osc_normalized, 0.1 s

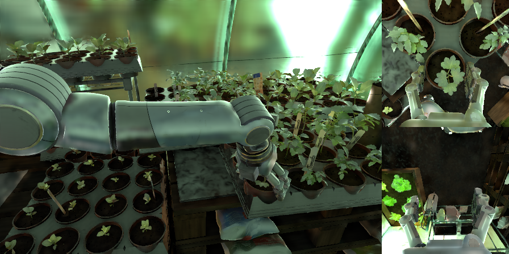R 516 -241 999, 0 0 -100, 0 100 0, 104. L 651 400 898, 33 31 -89, 69 -73 1, 81. Camera 435 -2 1268, 11 89 -45, 99 -14 -4

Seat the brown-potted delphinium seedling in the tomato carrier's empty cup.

[0.000, 0.000, 0.000, 0.000, 0.000, 0.000, -1.00, 0.000, 0.000, 0.000, 0.000, 0.000, 0.000, -0.45]
